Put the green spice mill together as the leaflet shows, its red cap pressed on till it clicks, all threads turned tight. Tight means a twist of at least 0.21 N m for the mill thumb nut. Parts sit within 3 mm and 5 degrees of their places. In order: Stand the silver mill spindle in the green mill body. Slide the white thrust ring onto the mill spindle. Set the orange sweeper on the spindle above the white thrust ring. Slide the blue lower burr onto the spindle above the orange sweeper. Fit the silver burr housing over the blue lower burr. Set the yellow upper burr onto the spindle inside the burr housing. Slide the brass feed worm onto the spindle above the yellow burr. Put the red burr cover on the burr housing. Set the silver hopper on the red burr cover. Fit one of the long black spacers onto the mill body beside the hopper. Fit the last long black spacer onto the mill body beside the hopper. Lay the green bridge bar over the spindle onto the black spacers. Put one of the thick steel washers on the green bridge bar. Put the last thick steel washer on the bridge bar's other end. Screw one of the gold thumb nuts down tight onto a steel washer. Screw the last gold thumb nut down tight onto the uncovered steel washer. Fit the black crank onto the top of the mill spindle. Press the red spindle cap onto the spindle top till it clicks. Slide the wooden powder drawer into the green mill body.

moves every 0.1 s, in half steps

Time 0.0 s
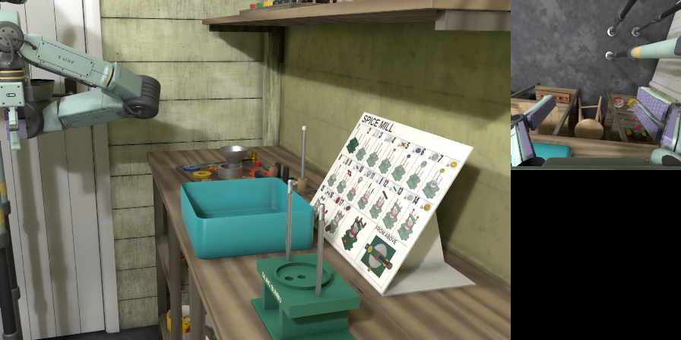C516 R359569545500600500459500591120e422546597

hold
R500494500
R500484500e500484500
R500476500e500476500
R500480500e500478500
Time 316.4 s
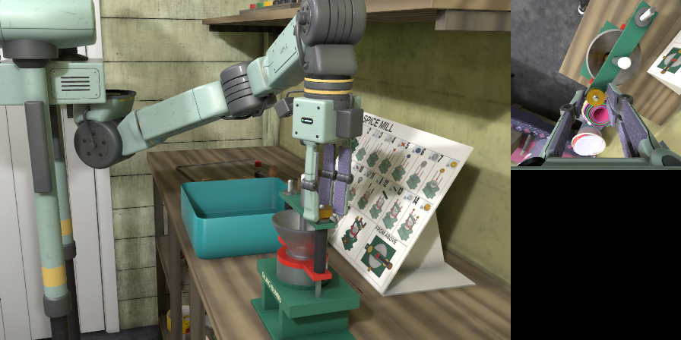C516 R524561419500600500561500580037e496530500

R500500500500386500500
R500500500500386500500e497490504
R500500500500388500500
R500500500500388500500e496490503
R500500500500388500500
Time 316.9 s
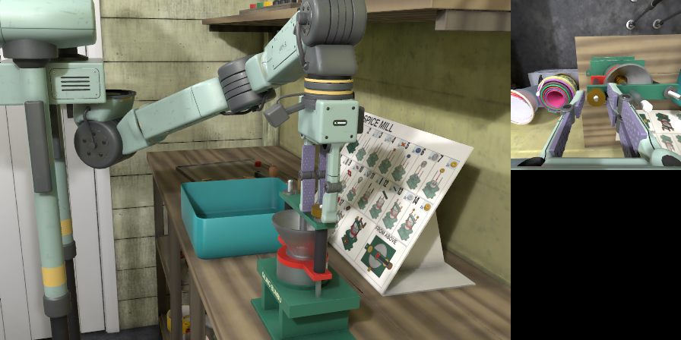C516 R524561419500600500463500593037e495527500

R502500500500388500500e495488505
R500500500500390500500
R500500500500390500500
R500500500500396500500e494488503
R500500500500408500480
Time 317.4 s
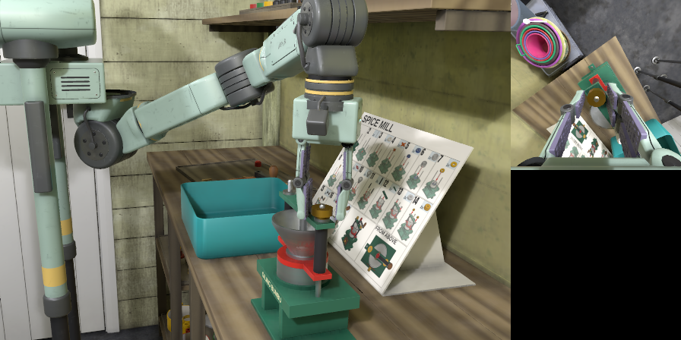C516 R524561419500600500402500521037e494525501

R500498500500444500500
R500500500500476500500
R500500500500494500500
hold
hold
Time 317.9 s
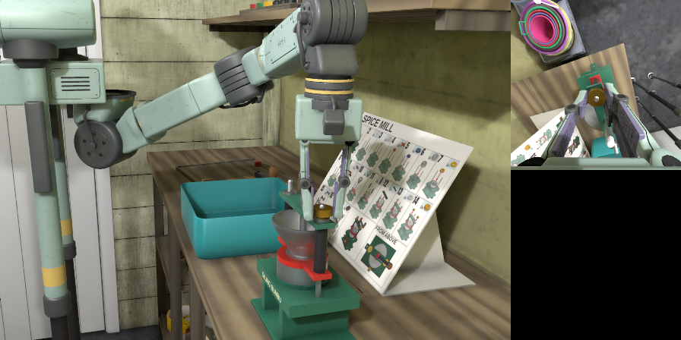C516 R524560419500600500400500503027e493524501

hold
hold
R500500500500536500500
R500500500500574500500
R500500500500598500500e502506502
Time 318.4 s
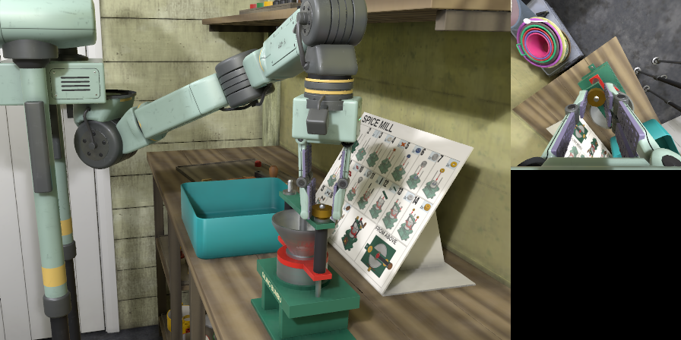C516 R524560419500600500407500537027e494525501

R500500500500608500500
R500500500500610500500
R500500502500612500500e504510501
R502500502500614500500
R502500502500614500500
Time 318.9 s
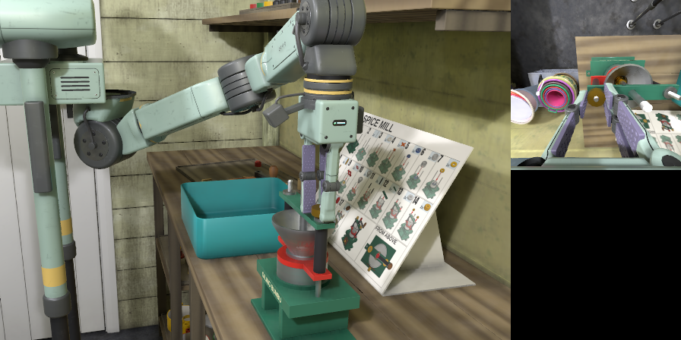C516 R523561419500600500482500598027e495527500

R502500502500612500500e504508497
R502500502500614500500
R502500502500612500500e502504500
R502500500500612500500
R504500499500614500500
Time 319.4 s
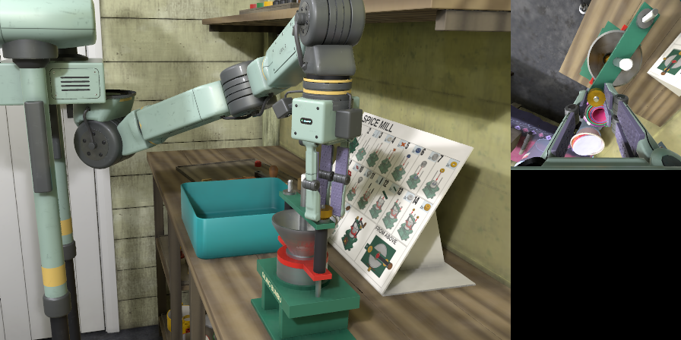C516 R523561419500600500574500567027e496530500

R504500499500614500500e502506498
R504500499500614500500
R504500499498610500500
R504500499498612500500e502504500
R504500499500612500500
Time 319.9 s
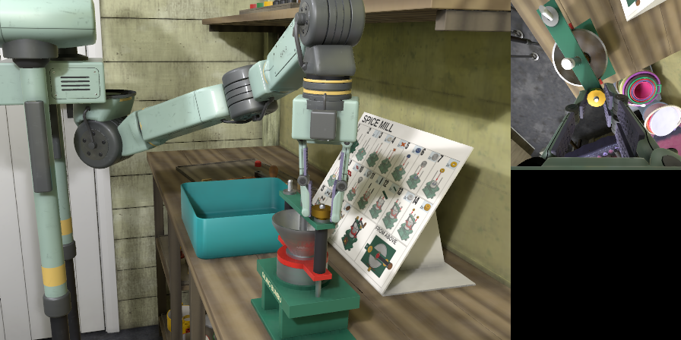C516 R523561420500600500596500471027e497532500

R504500497500612500500
R504500497500612500500e500504498
R502500498500614500500
R502500498500612500500
R502500498500616500500e500504498
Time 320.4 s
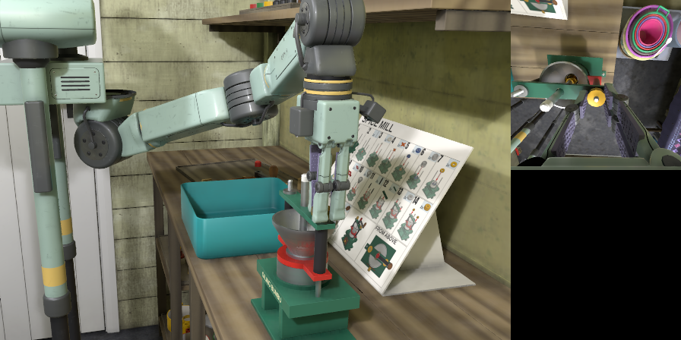C516 R524561420500600500526500403027e497533499

R502500498500612500500
R502500498500606500500
R502500498498592500500e502504500
R500500498498556500500
R500500498500524500500
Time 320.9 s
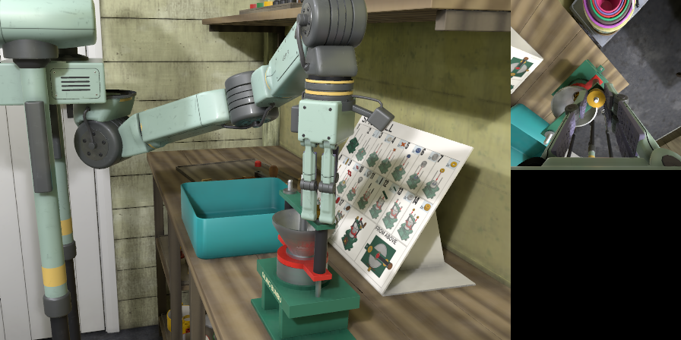C516 R524561419500600499455499411027e497534499

hold
hold
R498498500500526500500
R498498500500548500500
R498498500500540500500
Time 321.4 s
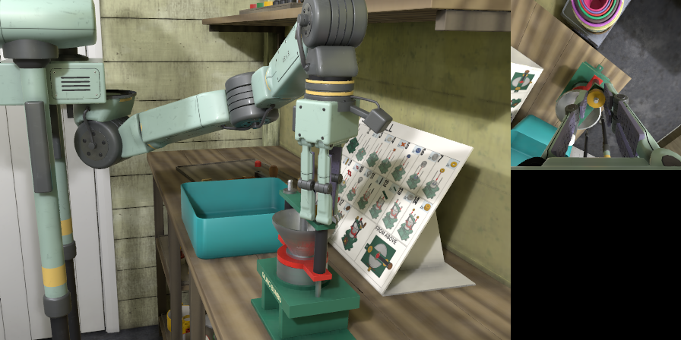C516 R524561419500600499437499422027e497535499

hold
hold
hold
R498498502502502500510
hold
hold
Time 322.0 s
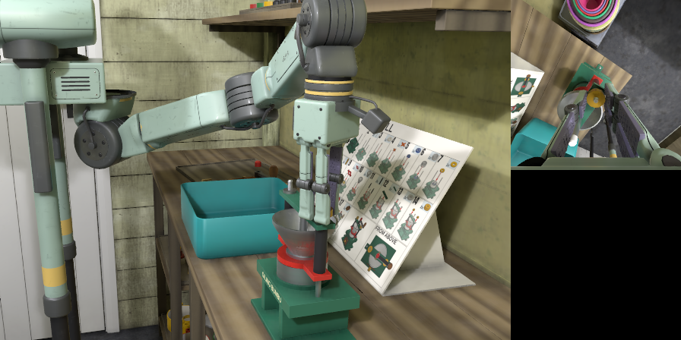C516 R524561419500600500435500424031e497535498

R500500500
hold
hold
R500500500500492500500e499494504
R500500500500476500500e499492504
